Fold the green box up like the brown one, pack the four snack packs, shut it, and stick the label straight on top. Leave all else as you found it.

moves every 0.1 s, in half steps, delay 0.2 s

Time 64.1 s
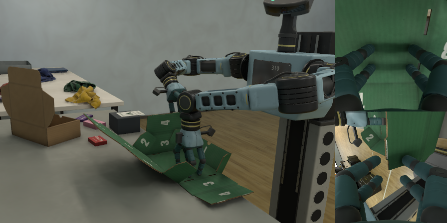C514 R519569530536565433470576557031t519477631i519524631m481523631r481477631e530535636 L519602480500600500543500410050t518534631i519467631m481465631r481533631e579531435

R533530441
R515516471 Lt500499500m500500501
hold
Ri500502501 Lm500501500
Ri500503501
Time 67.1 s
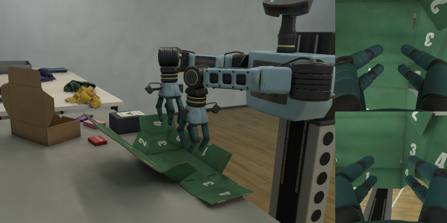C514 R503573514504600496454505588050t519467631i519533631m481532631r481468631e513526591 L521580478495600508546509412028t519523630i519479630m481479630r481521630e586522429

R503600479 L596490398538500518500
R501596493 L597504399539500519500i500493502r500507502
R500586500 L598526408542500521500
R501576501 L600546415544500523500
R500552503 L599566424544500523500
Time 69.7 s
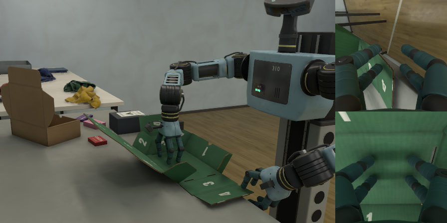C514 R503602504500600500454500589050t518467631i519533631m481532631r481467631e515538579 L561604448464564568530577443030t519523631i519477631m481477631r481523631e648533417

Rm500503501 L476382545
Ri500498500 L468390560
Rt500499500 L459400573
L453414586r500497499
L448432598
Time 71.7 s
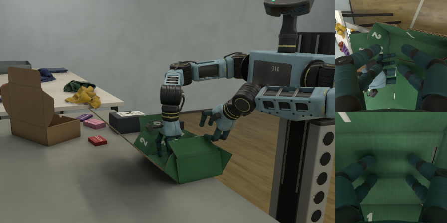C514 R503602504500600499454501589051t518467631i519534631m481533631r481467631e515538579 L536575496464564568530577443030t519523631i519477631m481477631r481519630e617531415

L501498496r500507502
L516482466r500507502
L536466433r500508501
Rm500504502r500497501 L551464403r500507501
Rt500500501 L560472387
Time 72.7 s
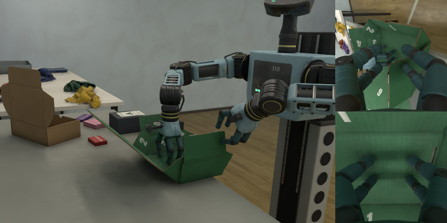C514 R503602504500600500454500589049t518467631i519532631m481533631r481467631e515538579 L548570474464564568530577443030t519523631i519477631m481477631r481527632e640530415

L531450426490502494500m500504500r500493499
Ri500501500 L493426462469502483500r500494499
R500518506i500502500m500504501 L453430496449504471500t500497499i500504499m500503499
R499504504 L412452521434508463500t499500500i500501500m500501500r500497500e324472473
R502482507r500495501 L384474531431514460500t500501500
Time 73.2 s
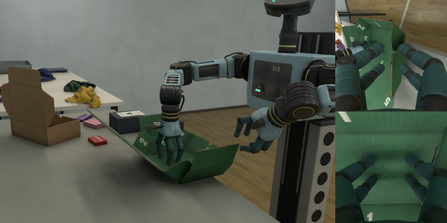C514 R503602504500600500454500589047t518467631i519531631m481533631r481468631e515538579 L556567456466568565532573439021t519518631i519481631m481481631r481521631e650529418

R510446519496500507500 L370494535435520461500
R522406533492500515500t500506500i500494500m500495500r500505500 L368510535442526462500
R532382552492504525500t500512499i500488500m500488499r500512499 L370522532448530465500
R535382566495510530500t500513500m500488499 L374532522454534465500
R534404589502522540500t500508500i500490500m500487499r500513499 L385550494463536467500
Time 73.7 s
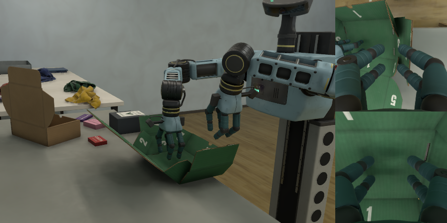C514 R504596506497600499454500589048t519468632i519532631m481536632r481464632e514535583 L535563459494595532537532413020t519518631i519482631m481482631r481518631e610523417

R529428606511536547500t500505500i500495500m500494500r500506500 L397564468473538468500
R527450615517546553500t500503500i500497500m500494500r500505500 L416572447480536471500
R524460615520550553500t500505498i500495498m500494498r500505498e509440524 L430572438486534474500
R518472591517542541500t500512496i500483494m500483494r500517494e508446512 L453556448489528482500
R511482557t500503499i500495499m500494499r500505499e506460505 L475534468
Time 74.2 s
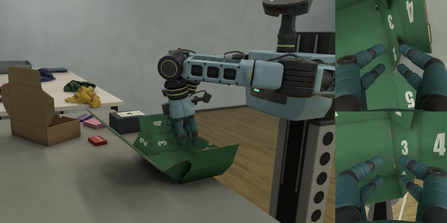C514 R509577523470595503470488595022t519481631i519519631m481521631r481479631e513524596 L513573457522597507518503402020t519518631i519482631m481482631r481518631e576522439

R506492529506514511500t500497501i500503501m500502501r500499501
L500506494
R503498503i500507502r500495502
Ri500503501 L501502499500500500500
L503500500
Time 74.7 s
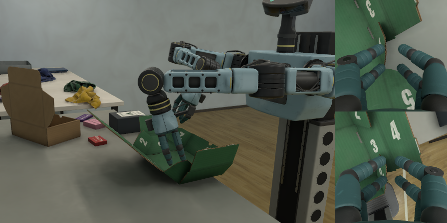C514 R511574535455588516491477597015t519484630i519515630m481515630r481484630e514517599 L506580450531595499506498400020t519518631i519482631m481482631r481518631e566526453

hold
hold
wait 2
L506498502
R503500503 L509498502
hold
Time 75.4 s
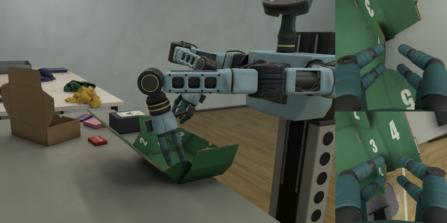C514 R511574535455588517492477597019t519482631i519518631m481517631r481482631e514517598 L506580450531595499506498400020t519518631i519482631m481482631r481518631e566526454

hold
hold
hold
R496518496500502500500 L510516509496500502500
R490538494500506500500 L517534517493498505500
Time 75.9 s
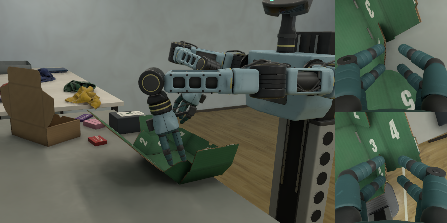C514 R511574535455588517492477597019t519482631i519518631m481517631r481482631e514517598 L507580450531595499506497400020t519518631i519482631m481482631r481518631e567526452

R484552488 L520548523
R479554487 L520552523
R484538488 L515538516
R491522495
hold
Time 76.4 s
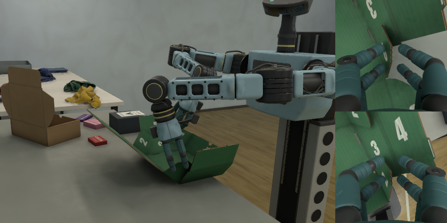C514 R508582533456588519494476597019t519482631i519518631m481517631r481482631e514520596 L509587453529596496506494400020t519518631i519482631m481482631r481518631e569528448

Rt500504500i500496500m500496500r500505500 Lt500495500i500505500m500504500r500495500
L503500503
Ri500496500 Li500505500m500504500r500495500
Rt500504500i500496500m500496500r500505500 Lt500495500i500505500m500504500r500495500
Rt500504500i500496500m500496500r500505500 Lt500495500i500505500m500504500r500495500
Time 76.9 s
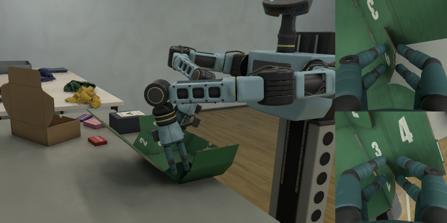C514 R508583533456588518494477597013t519485631i519515631m481515631r481486631e514521596 L510589454529596497507495400012t519514631i519486631m481485631r481515631e570529447

Ri500496500m500496500r500505500 Li500505500m500504500r500495500
Rt500504500i500496500m500496500r500505500 Lt500495500i500505500m500504500r500495500
Rt500504500i500496500m500496500r500505500 Lt500495500i500505500m500504500r500495500
Rt500504500i500496500m500501500r500501500 Lt500499500i500502500m500501500r500499500
Rt500504501i500496501m500501500r500499500 Lt500492496i500514493m500513494r500487494
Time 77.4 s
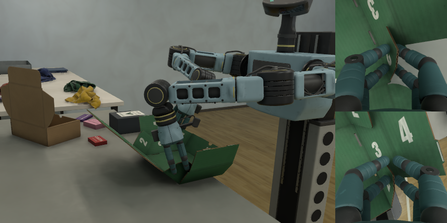C514 R508583533456588518494477597003t518491631i519510631m481511631r481491631e514521596 L510589454529596497507495400002t519509631i519491632m481490631r481508631e570529447

Rt500500501i500499500m500498499r500503499 Lt500484490i500526484m500525486r500476485
Rt500504497i500492496m500488495r500511495 Lt500478486i500533476m500532478r500469477
Rt500512492i500481488m500477489r500523488 Li500532477m500529480r500469478
Rt500519488i500471480m500468480r500532479 Lt500480488i500531478m500528481
Rt500514492i500479487m500475486r500525485 Li500530479m500527482
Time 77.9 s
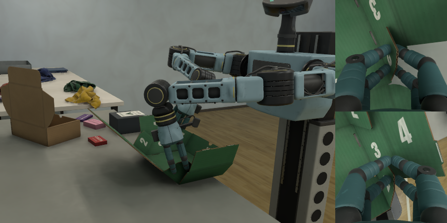C514 R507583533456588518494477597000t518494631i519506631m481510631r481493631e514521596 L510589454529596497507495400000t519507630i519494630m481493630r481506631e570529447

Rt500506497i500489494m500485493r500515493
Rt500499500i500499499m500494498r500505498
Rt500498500i500501499m500495498r500504498
L504498501497500503500
Rr500505498 L509496508492492509500
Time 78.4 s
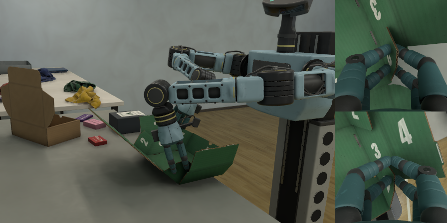C514 R508583533456588518494477597000t518493630i519506630m481510631r481494631e514521596 L510589454529596497507495400000t519507630i519494630m481493629r481506631e570529447

Rt500504498i500494497m500489495r500511495 L516496515486482519500
Rt500512494i500482490m500477487r500523487 L521496521482476527500
Rt500519489i500472481m500467478r500532478 L525496523481472531500
Rt500513493i500480488m500474485r500525485 L524498524482472532500
Rt500506498i500490495m500483492r500516492 L524500524484470534500
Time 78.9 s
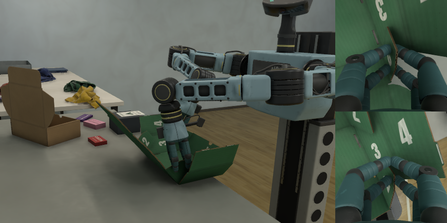C514 R507583533456588518494477597000t519494629i519505628m481509631r481495630e514521596 L512589456519598492517489402000t519507630i519494630m481493630r481506630e574527441

Rt500499501i500499500m500492497r500506498 L523502523487472536500
Rt500497501i500503501m500495498r500503499 L523504523488474538500
L524504521491478540500e535490470
L524506521493480542500
Rt500508496i500488494m500482491r500516491 L524510518494486543500
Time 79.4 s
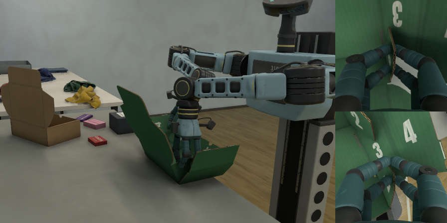C514 R507583533456588518494477597000t519492630i519507629m481510632r481494631e514521596 L515589460497598483538485409000t519506630i519494630m481493630r481506630e582525432

Rt500516491i500476485m500471482r500527482 L525512517496494544500
Rt500519489i500473481m500466477r500532477 L525516517497502546500e552538463
R501498499500498500500t500512494i500482489m500474485r500524486e499502499 L525514514498506544500e559582464
R494500489494488500500t500505497i500491495m500483491r500515492e500498506 L517516507498504533500e545586476
R486502477489474498500t500498501i500501500m500492497r500505498 L510514501t500482490m500529481r500471480e530562487
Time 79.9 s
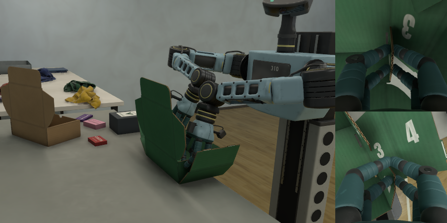C514 R508583533456588518494477597000t519494628i519504628m481509631r481496630e514521596 L519592464469593479547495412000t519506629i519493630m481492630r481505630e591525426

R482506468484464497500t500496501i500504501m500495498r500503499 L504512498
R479510466483458495500t500497501
R478516465481458494500 L500508500500500500500
R477520466480460493500t500508497i500489495m500483492r500515492
R477526472478468491500t500517492i500477486m500471483r500526483
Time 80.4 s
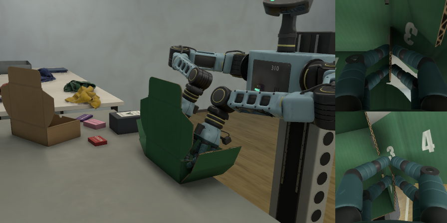C514 R505585527455589502475485596001t519491629i519508629m481510631r481495630e514522599 L521593465458588478546500411000t519505629i519493631m481492630r481505630e597536422

R476528479478476491500t500519489i500472482m500467478r500531478
R481528488484486494500t500512494i500482489m500475485r500524485
R488526495t500505498i500491496m500484492r500515492
Rt500498501i500501501m500494497r500506498
R500512500t500496502i500504502m500496499r500503499
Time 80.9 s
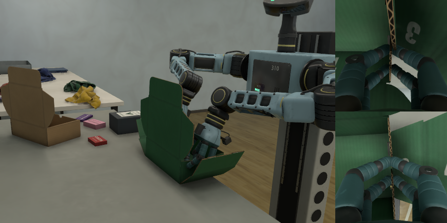C514 R500589522462591483457499590000t519494628i519504627m481508631r481495630e515526606 L521593465458588479546501411000t519506629i519493630m481492630r481505630e597536422

Rt500497501
Lt500483491i500531478m500530480r500472480
Rt500508496i500492496m500483492r500516492
Rt500517491i500481488m500472483r500526483
Rt500519488i500476483m500467478r500531478
Rt500513493i500482489m500473484r500526484
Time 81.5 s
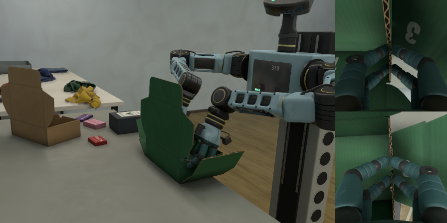C514 R500590522461590481456500590000t519491629i519505627m481509631r481495630e515526607 L521593465458588479546501411000t519506629i519493630m481492630r481505630e597536422

Rt500516491i500478486m500469480r500530480 Lt500485492i500529481m500527482r500474483
Rt500517491i500477485m500469479r500530479 Lt500493497i500514493m500513494r500488494
Ri500476485 L500502497t500501500i500499500m500499500r500501500
Rt500518491 Lt500503500i500497500m500497500r500503500
L499502499t500504500i500496500m500496500r500504500
Ri500475485 Lt500508501i500492500m500493500r500509501
Rt500518490 L500500500t500508501i500492500m500492500r500509501
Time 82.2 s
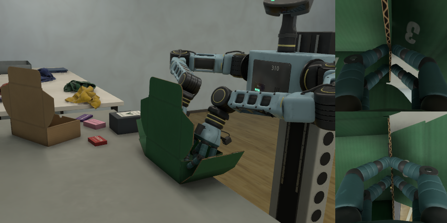C514 R500590522462590481456500590000t519494628i519504626m481508630r481496630e515527607 L521593465458588479546501411002t519508629i519490631m481490630r481507630e597536422

L512476505t500506501i500495500m500495500
Rt500519490 L526446513t500504501i500497500r500505500
Ri500474484 L544420507509500492500t500507501i500494500m500494500r500508500
L561408495523502483500i500494500
Rt500520489 L571406477538504472500t500505500
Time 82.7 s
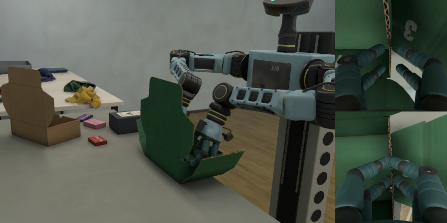C514 R500590522461590481456500590000t518494629i519503627m481508630r481496630e515526607 L523589465458588479546500411018t519517631i519483631m481483630r481517631e598535422

L577406467549506466500
L582408455557508465500
L583414448562508466500
L582434431567510482500
L577462413569508500500
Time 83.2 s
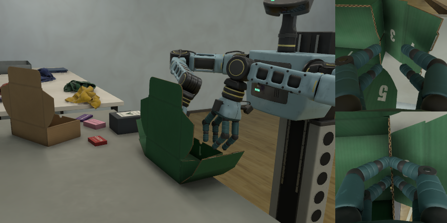C514 R500590522461590481456500590000t518493629i519503627m481508630r481496630e515526607 L538571461476597506545516412029t519523631i519477631m481477631r481523631e612529416

L568504405572506518500
L558544407573502530500
L543582424569500534500
L529606443563498534500
L516594464546496527500
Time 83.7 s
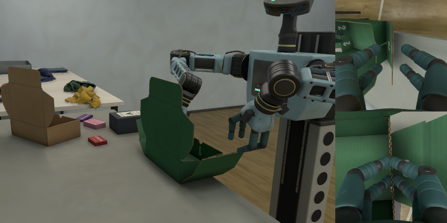C514 R500590522461590481456500590000t518494629i519503627m481508630r481496630e515527607 L552568445474581552538558428030t519523631i519477631m481477631r481523631e639530415

L509560481
hold
hold
L500502503
hold
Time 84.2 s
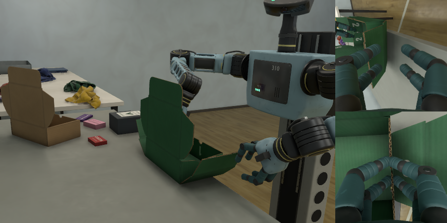C514 R500590522461590481456500590000t518493629i519503627m481508630r481496630e515526607 L554582440463561570529579446030t519523631i519477631m481477631r481523631e647531417

L496504510501500501500
L482516535504500504500
L470520559509500505500t500507500i500493500m500493500r500507500
L461504575
L458482578
L457470582
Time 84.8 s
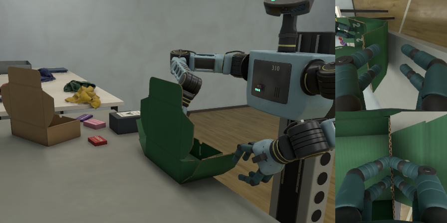C514 R500590522461590481456500590000t518493629i519503627m481508630r481496630e515527607 L552584444462559571528581448032t519524631i519476631m481476631r481524631e646532417

L456472583
L456482586499500499500
L454492585494500498500
L456504583485498492500i500499500
L459516576477500490500e430504494
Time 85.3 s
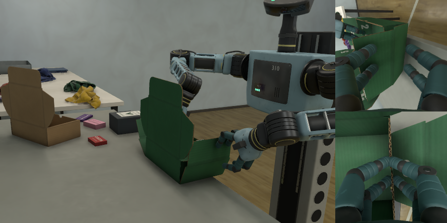C514 R500590522461590481456500590000t518493629i519503627m481508630r481496630e515526607 L544580460462558572528581449043t519530631i519471631m481470631r481530631e640534415

L468522560466500484500e429498496
L479524542460500478500
L487522526456500477500
L491522516455498476500m500499501
L492522512452498476500
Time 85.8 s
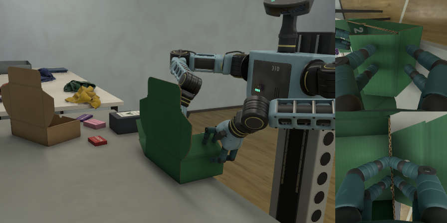C514 R500590522461590481456500590000t519493630i519503627m481508630r481496630e515527607 L537583473467572562534570437043t519530631i519470631m481471630r481530631e626536415

L494526510452498482500
L495534506458498493500
L496544504463498505500t500495500i500504500m500505500r500495500
L497546500464498511500i500500501m500500501
L499540499461496508500m500499500
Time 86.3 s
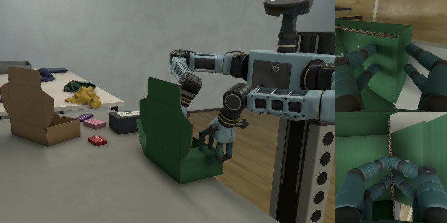C514 R500590522461590481456500590000t519493630i519503627m481508630r481496630e515527607 L535588475477591536542542420044t519530631i519470631m481470631r481530631e613534416

L499526499456494501500t500499500i500501500m500501500r500498500
L500514500453492493500t500496499i500510498m500510498r500492498
L500506503451492486500t500496499i500511498m500511498r500493498e423510530
L499504504455492487500t500495499i500511498m500510498r500493498e430552537
L500506500466494496500t500496499i500509499m500508498r500495499e459576531
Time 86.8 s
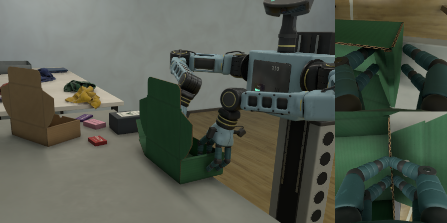C514 R500590522461590481456500590000t519493630i519503627m481508630r481496630e515527607 L535595475474596510543521412039t519525631i519469631m481473631r481525631e605534418

L501510496478496504500t500495499i500509499m500508498r500494499e488576519
L504510493t500495499i500509498m500508498r500492498e505552510
L504508493498498506500t500494499i500509498m500508498r500491498
L504504493506502505500t500494499i500509498m500509498r500491498
L504502493513504509500t500494498i500509497m500510497r500490497
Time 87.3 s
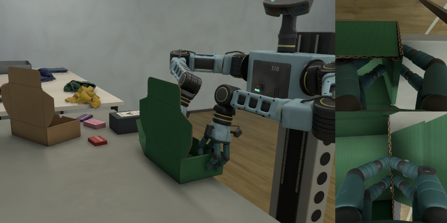C514 R500590522461590481456500590000t519493630i519503627m481508630r481496630e515527607 L535596474476596488547500412021t519518629i519481629m481484629r481517629e598544423

L505500491518506510500t500494498i500510497m500511496r500489497
L505498491522506511500t500493498i500509497m500511496r500489496
L504494493523508513500t500493499i500508498m500512496r500489497
L505494494525508514500t500494499i500509497m500513495r500489496
L504494496525508514500t500494498i500512495m500516492r500489495
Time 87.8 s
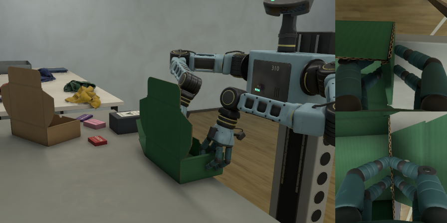C514 R500590522461590481456500590000t519493630i519503627m481508630r481496630e515526607 L535596473471596496545510411006t519511628i519489628m481489628r481510628e605546421

L504496496523508513500t500494497i500514494m500518491r500488494
L503496497516506509500t500493497i500515493m500519490r500487494
L503498497507502504500i500517492m500521489r500487494
L500500500491496495500t500492497i500518491m500522488r500486493
L500502503477492487500t500492496i500519490m500523486r500485492
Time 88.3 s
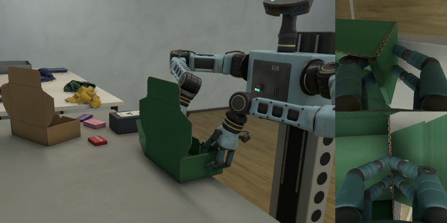C514 R500590522461590481456500590000t519493630i519503627m481508630r481496630e515526607 L535595472463592513539528412005t519509628i519488629m481488630r481508627e615545418

L499504504468490482500t500491496i500520490m500524486r500484492
L499504504468490482500t500490495i500521489m500525485r500482491
L500502503478492489500t500489495m500525485r500481490
Lt500488494i500521488m500526484r500479489
Li500522487r500478487
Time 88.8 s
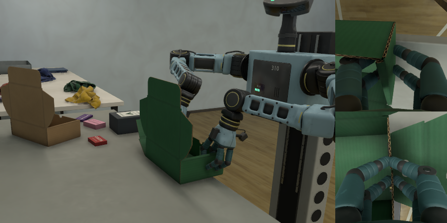C514 R500590522461590481456500590000t519493630i519503627m481508630r481496630e515526607 L535596472470595499544513411004t519509628i519489629m481489629r481509628e607546420

L501500499499500499500t500487493i500523487m500527483r500477487
hold
hold
L499500501494498498500
Rt500514493i500483490m500477487r500522487 L499500504491498495500t500490496i500517491m500521488r500482491
